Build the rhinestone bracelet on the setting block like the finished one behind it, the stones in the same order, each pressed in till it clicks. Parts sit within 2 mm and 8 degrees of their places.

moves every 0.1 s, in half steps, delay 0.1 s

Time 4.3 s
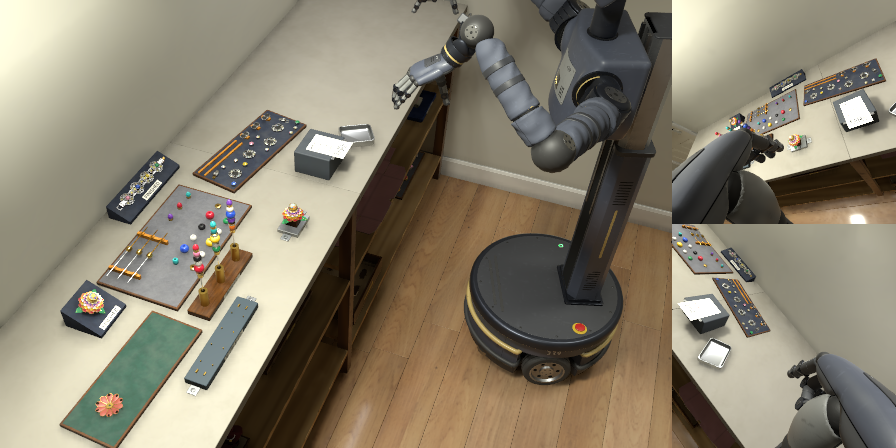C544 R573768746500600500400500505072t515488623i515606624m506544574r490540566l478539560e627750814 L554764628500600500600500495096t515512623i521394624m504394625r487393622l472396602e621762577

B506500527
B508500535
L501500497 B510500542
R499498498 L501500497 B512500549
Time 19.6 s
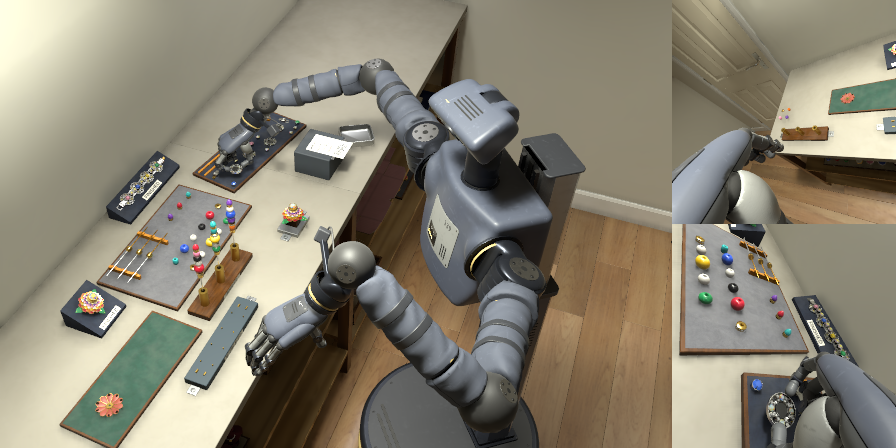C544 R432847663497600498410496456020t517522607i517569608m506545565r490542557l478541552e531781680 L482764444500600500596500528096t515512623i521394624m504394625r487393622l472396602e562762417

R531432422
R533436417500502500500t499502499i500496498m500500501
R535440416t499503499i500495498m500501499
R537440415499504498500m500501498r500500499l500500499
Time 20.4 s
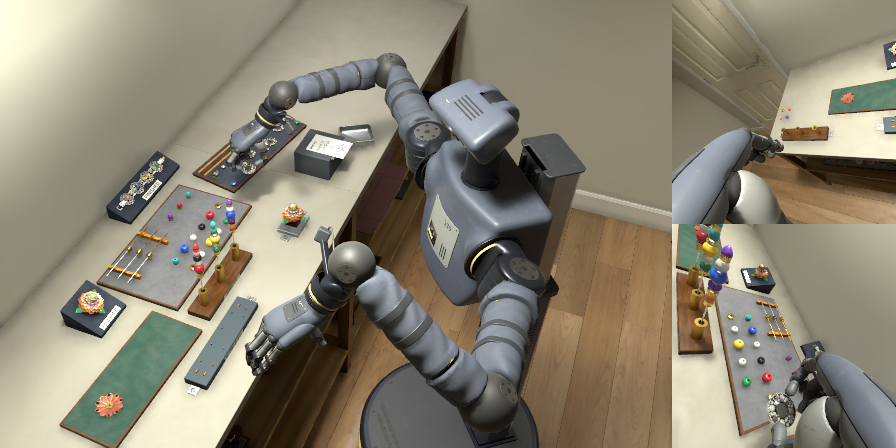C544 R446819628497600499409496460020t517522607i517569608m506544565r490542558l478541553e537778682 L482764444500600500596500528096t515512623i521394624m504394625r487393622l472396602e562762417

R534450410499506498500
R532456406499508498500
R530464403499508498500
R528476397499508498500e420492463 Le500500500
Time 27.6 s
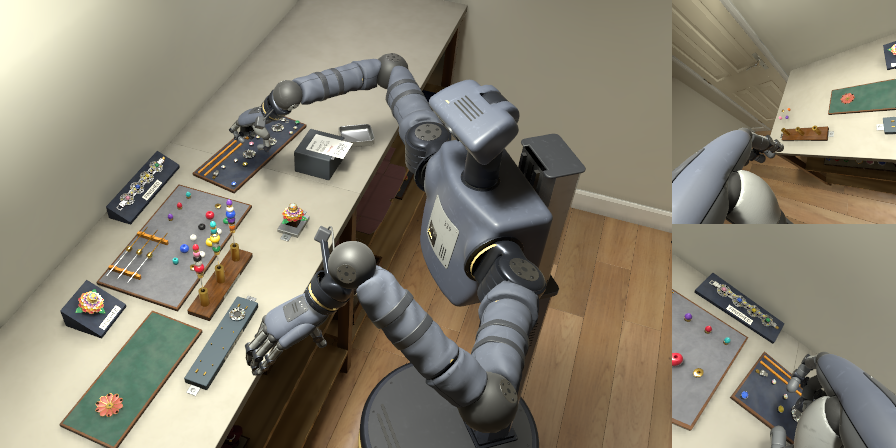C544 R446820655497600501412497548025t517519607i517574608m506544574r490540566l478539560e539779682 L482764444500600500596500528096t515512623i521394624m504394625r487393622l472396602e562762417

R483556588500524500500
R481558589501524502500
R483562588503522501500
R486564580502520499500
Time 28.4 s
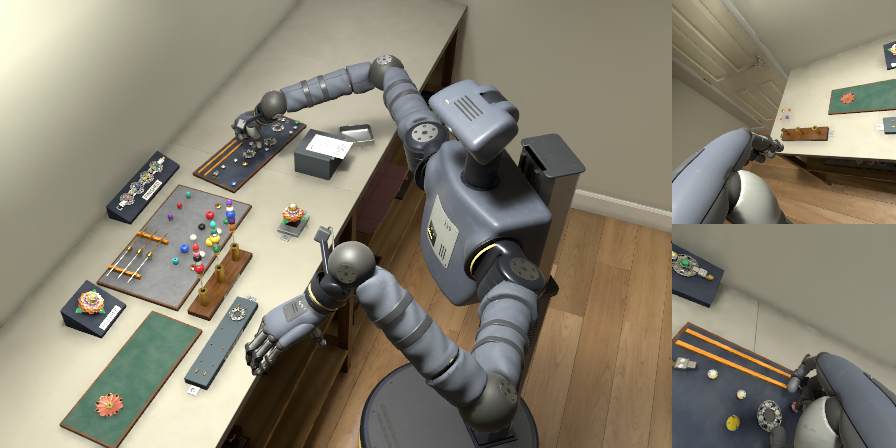C544 R439846688498600503430497572025t517519607i517574608m506544574r490540566l478539560e536779682 L482764444500600500596500528096t515512623i521394624m504394625r487393622l472396602e562762417

R500510504
R500502500
hold
hold
R502510499
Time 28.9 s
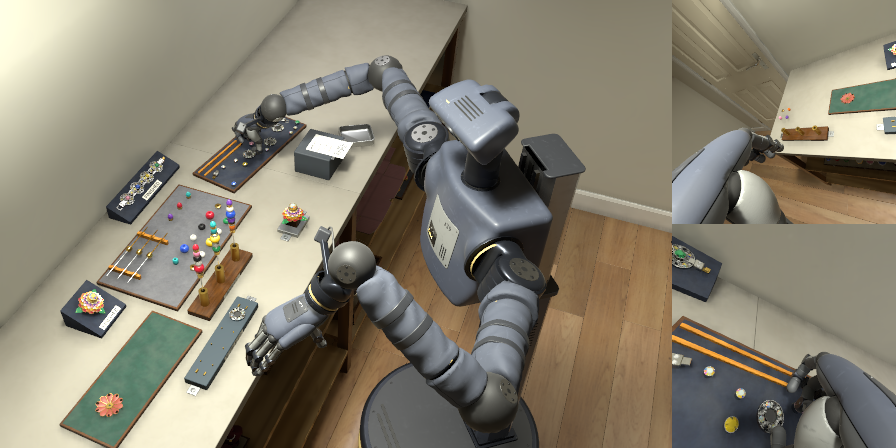C544 R439848689497600503430496572025t517519607i517574608m506544574r490540566l478539560e535780681 L482764444500600500596500528096t515512623i521394624m504394625r487393622l472396602e562762417

R502522499
R502526499
R500524500
R500520500
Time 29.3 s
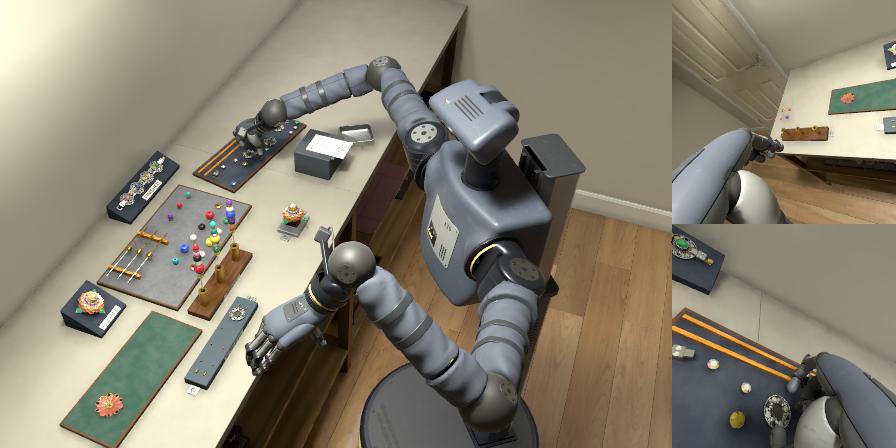C544 R439853689497600503430496571025t517519607i517574608m506544574r490540566l478539560e534780681 L482764444500600500596500528096t515512623i521394624m504394625r487393622l472396602e562762417

R500514500
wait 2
R500500500
hold
Rt500504500i500496500
Ri500495500
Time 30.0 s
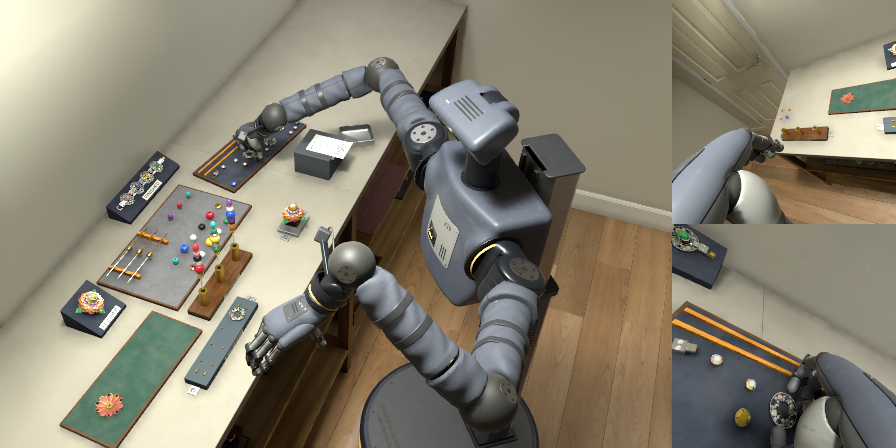C544 R439855689497600503430496572025t517519607i517574608m506544574r490540566l478539560e533781681 L482764444500600500596500528096t515512623i521394624m504394625r487393622l472396602e562762417

Ri500495500
Rt500502499
Rt500499499i500498499
Rt500501499i501496499m500500497r500500497l501500498
Rt500502499
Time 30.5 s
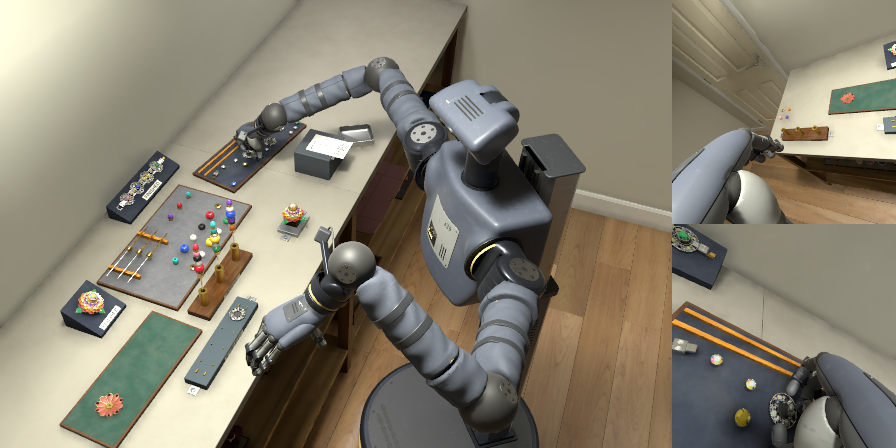C544 R439855689497600503430496572020t516521606i517570608m506544574r490540566l478539560e533781681 L482764444500600500596500528096t515512623i521394624m504394625r487393622l472396602e562762417

Rt501505499i501495499m500500497r500500497l501500497
Rt500505499m500500497r500500497
Ri501494498m500500497l501500497
Rm500500497r499500497
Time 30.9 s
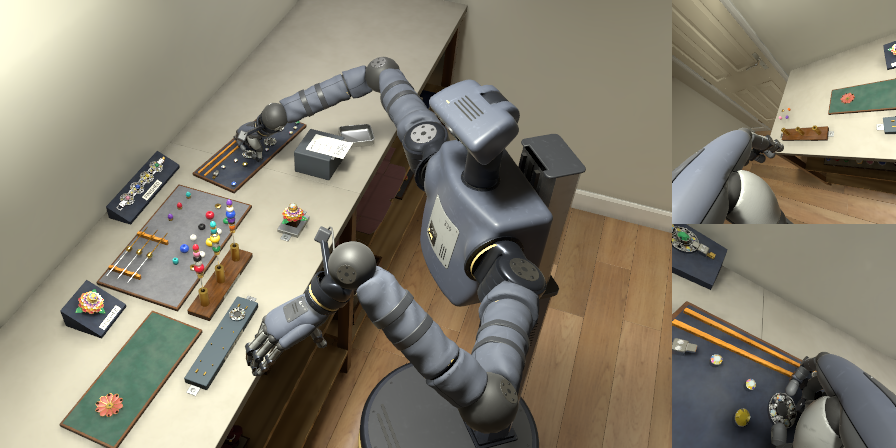C544 R439855689497600503430496572020t517522607i517570608m506544570r491540562l479539556e533781681 L482764443500600500596500528096t515512623i521394624m504394625r487393622l472396602e562762417

R500500500
R500496500m500500497r500501497l500500498
R500490500
R499476494m500500497r500501498l500501498
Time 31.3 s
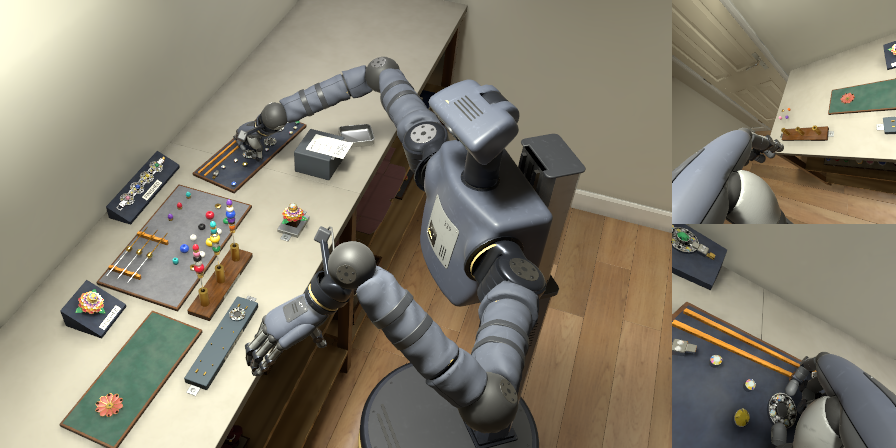C544 R439855689498600503430496572020t517522607i517570608m506544566r490541559l479539553e534780681 L482764444500600500596500528096t515512623i521394624m504394625r487393622l472396602e562762417

R497462486
R495448467499496498500
R492436448499492498500m500501499r499501499l500501499
R488430430500490500500
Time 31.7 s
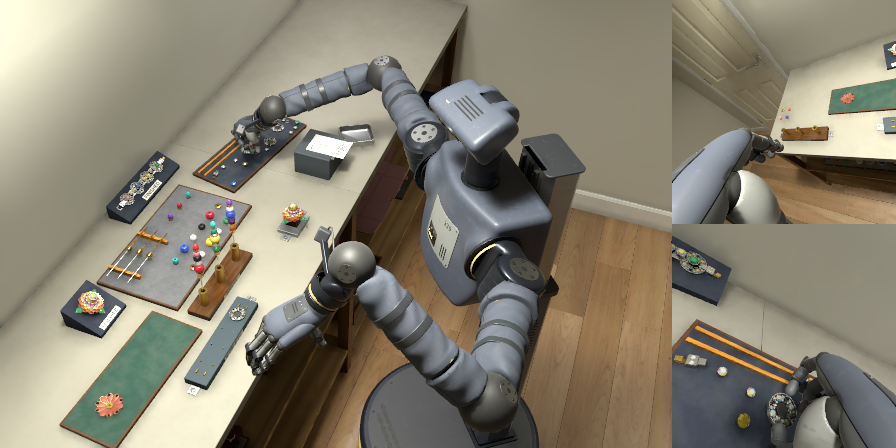C544 R438845683498600503429497570020t517522607i517570608m506544564r490541557l479540552e535780681 L482764444500600500596500528096t515512623i521394624m504394625r487393622l472396602e562762417

R485434418500490500500
R481438411500488500500r500501499l500501499
R480442409500488500500
R479444408500488500500
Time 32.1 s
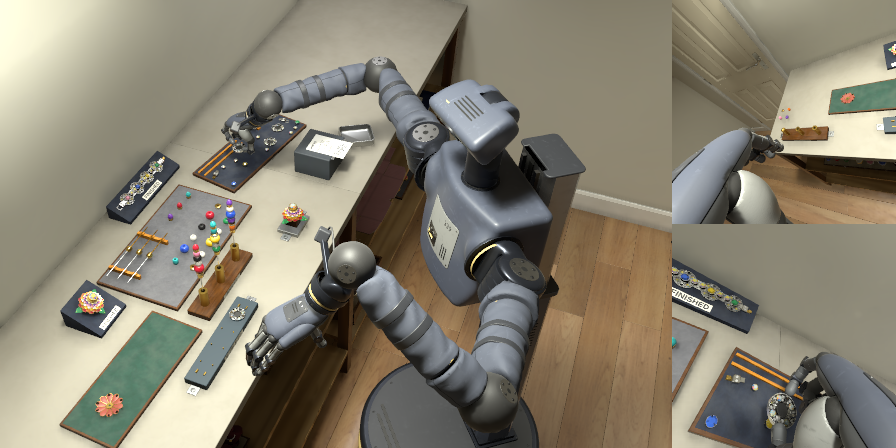C544 R435831665497600503423496564020t517522607i517570608m506545563r490542556l478542551e531780680 L482764444500600500596500528096t515512623i521394624m504394625r487393622l472396602e562762417

R479448408499488498500
R479450406499488498500e446494475 Le502500499
R476454405500488500500
R473456404500488500500
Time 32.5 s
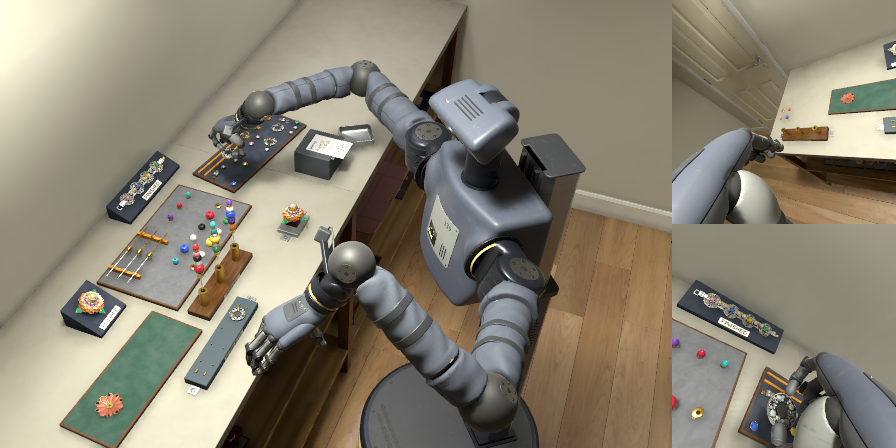C544 R430820645497600502418496557020t517522607i517570608m506545563r490543556l478542551e521780676 L482764444500600500596500528096t515512623i521394624m504394625r487393622l472396602e562762417

R474462401500488500500
R471462400498490501500
R472464402498490501500
R475466399500490500500e437482444
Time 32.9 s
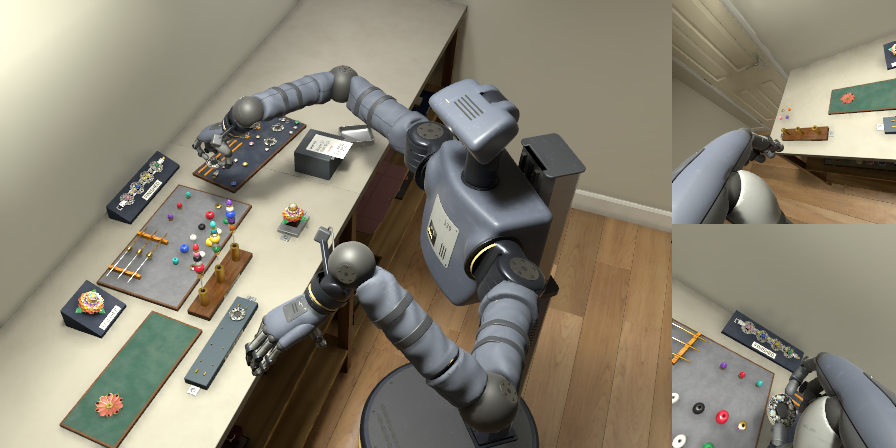C544 R424811623497600502413497550020t517522607i517570608m506545563r490543556l478542551e507779667 L482764444500600500596500528096t515512623i521394624m504394625r487393622l472396602e563762417

R477470398500490500500
R477470398500492500500
R479474397500492500500
R482474395500492500500
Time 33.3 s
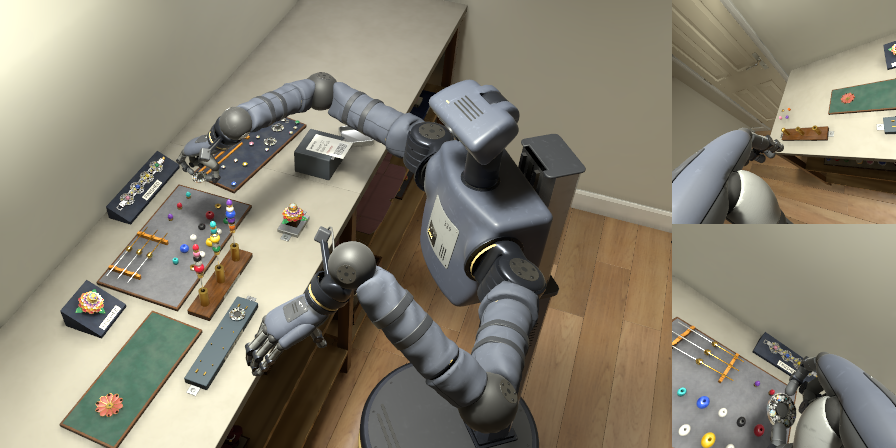C544 R419804601497600502410497544020t517522607i517570608m506545563r490543556l478542551e493776654 L482764443500600500596500528096t515512623i521394624m504394625r487393622l472396602e562762417

R487476395498492501500
R490478393498492501500e461478425
R493480394500494500500
R495482394501494502500
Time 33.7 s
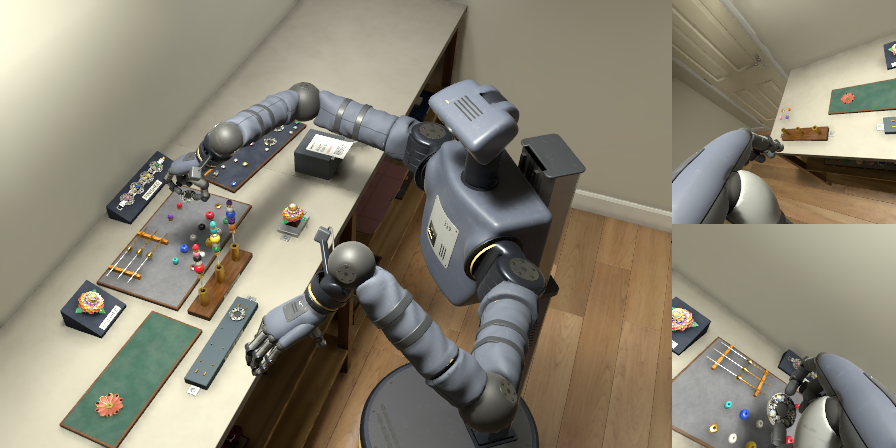C544 R416799577497600501408497538020t517522607i517570608m506545563r490543556l478542551e483772637 L482764444500600500596500528096t515512623i521394624m504394625r487393622l472396602e562762417

R498484392
R503488392500496500500
R506494393500496500500
R510502393498496501500e489486410
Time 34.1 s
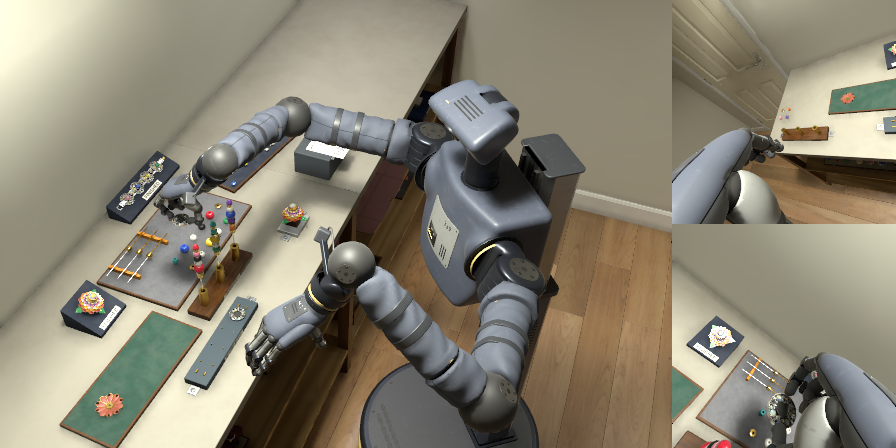C544 R416796554497600502406497535020t517522607i517570608m506545563r490543556l478542551e476769617 L482764443500600500596500528096t515512623i521394624m504394625r487393622l472396602e562762417

R515510395498496501500
R523524402
R531544409500496500500
R538564428
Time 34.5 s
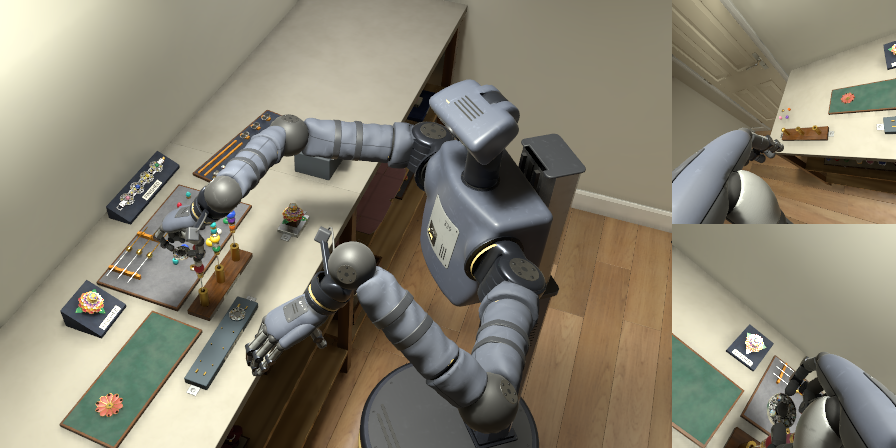C544 R420800531497600501406497533020t517522607i517570608m506545563r490543556l478542551e475768598 L482764443500600500596500528096t515512623i521394624m504394625r487393622l472396602e562762417

R543580452
R545590474498498501500e496546493
R546596489e495544509
R544600503500498500500
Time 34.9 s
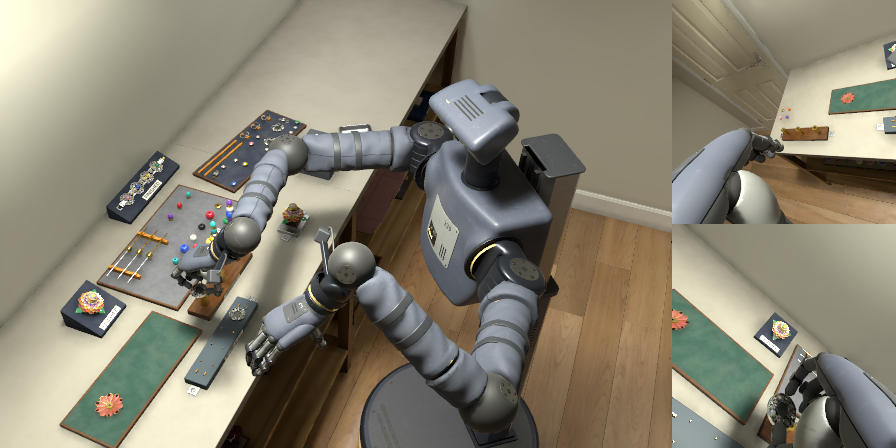C544 R430818521496600501405496531020t517522607i517570608m506545563r490543556l478542551e475777591 L482764443500600500596500528096t515512623i521394624m504394625r487393622l472396602e562762417

R542600508
R534592510
R528582513
R519562511
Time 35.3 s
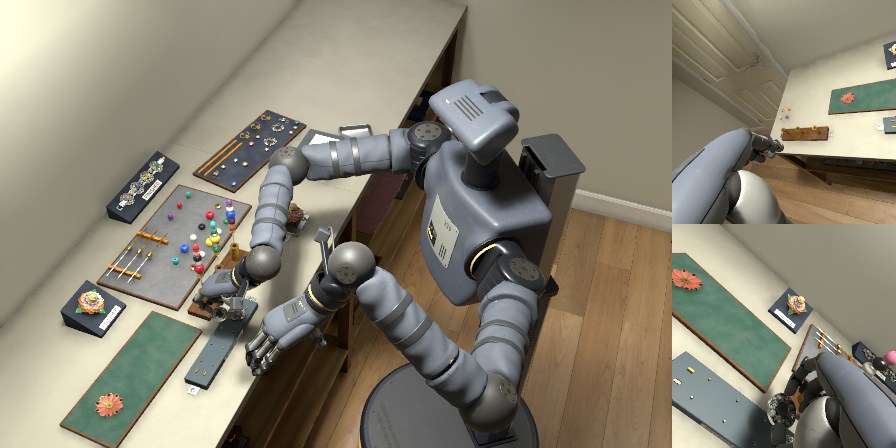C544 R438839523496600501405496530020t517522607i517570608m506545563r490543556l478542551e475788595 L482764443500600500596500528096t515512623i521394624m504394625r487393622l472396602e562762417

R510542506e502514504
R504520503e501504502
hold
R500500500
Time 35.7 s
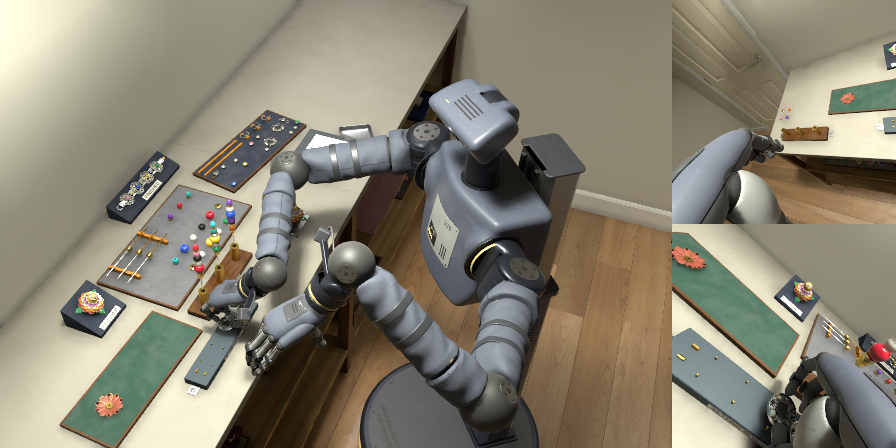C544 R440847524497600501405496530020t517522607i517570608m506545563r490543556l478542551e475793596 L482764443500600500596500528096t515512623i521394624m504394625r487393622l472396602e562762417

hold
R500502500
R501508502
R501518502
R500522500
R500522500
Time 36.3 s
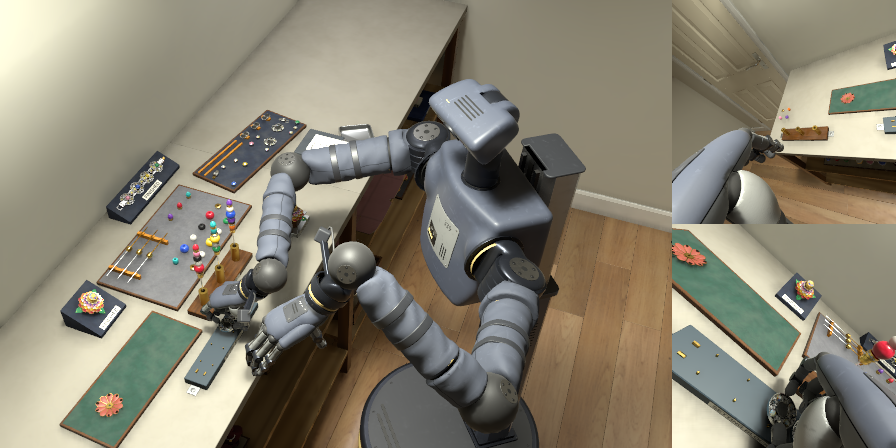C544 R440849524497600501405497530020t517522607i517570608m506545563r490543556l478542551e476794596 L482764443500600500596500528096t515512623i521394624m504394625r487393622l472396602e563762417

R500516500
R500510500
hold
hold
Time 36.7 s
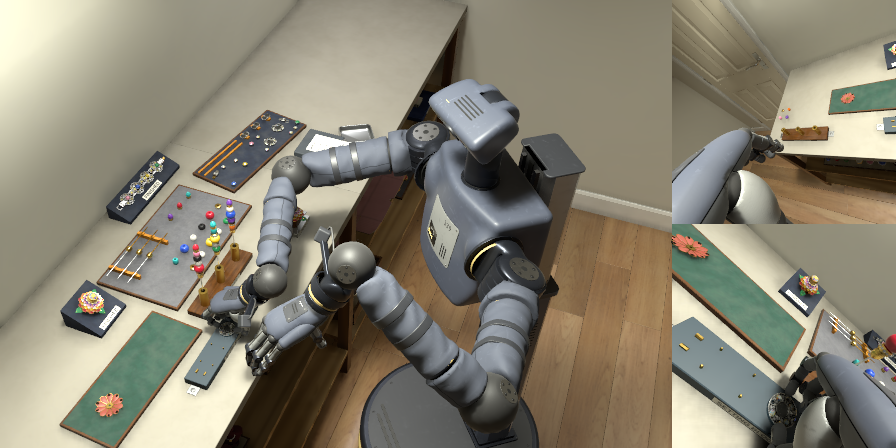C544 R440853524497600501405497530020t517522607i517570608m506545563r490543556l478542551e476797596 L482764443500600500596500528096t515512623i521394624m504394625r487393622l472396602e563762417

hold
Rt500502499i500497499
Rt501500500i500499500
Rt500498500i500502500
Rt499497500i500503500
